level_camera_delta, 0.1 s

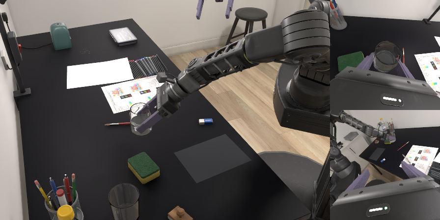R 186 473 1274, -24 54 -81, -91 16 38, 110. L -87 664 833, -72 69 -3, -5 -1 100, 71. Camera 766, -1 60 80, 100 1 0

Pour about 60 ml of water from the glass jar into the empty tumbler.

R500500500500500500500 L479498478500482500490
